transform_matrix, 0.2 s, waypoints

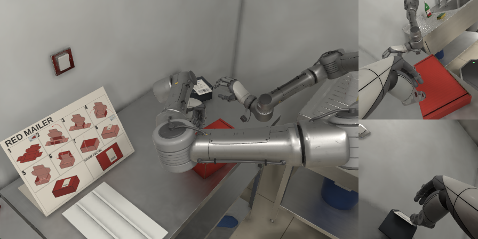R 704 -244 125, 88 -8 -47, 47 -4 88, 32, tips 15 26 134, 25 74 135, 6 75 135, -12 76 131. L 607 69 170, -11 2 -99, 18 98 0, 19, tips 16 -33 135, 25 -68 135, 7 -69 135, -11 -69 131. Base. Camera 68 854 1001, 48 -60 -64, -78 -62 1
right matrix: 0.094 0.466 0.880 0.704 0.996 -0.044 -0.083 -0.244 0.000 0.883 -0.468 0.125; gripper: 0.032; thumb: 0.015 0.026 0.134; index: 0.025 0.074 0.135; middle: 0.006 0.075 0.135; ring: -0.012 0.076 0.131
left matrix: -0.978 0.180 -0.108 0.607 0.180 0.984 0.016 0.069 0.109 -0.004 -0.994 0.170; gripper: 0.019; thumb: 0.016 -0.033 0.135; index: 0.025 -0.068 0.135; middle: 0.007 -0.069 0.135; ring: -0.011 -0.069 0.131
base: 0.000 0.000 0.000

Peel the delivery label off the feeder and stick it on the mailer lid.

right matrix: 0.094 0.445 0.890 0.724 0.996 -0.042 -0.084 -0.247 0.000 0.894 -0.447 0.105; gripper: 0.027; thumb: 0.016 0.032 0.133; index: 0.025 0.072 0.135; middle: 0.006 0.074 0.135; ring: -0.012 0.073 0.131
left thumb: 0.016 -0.033 0.134
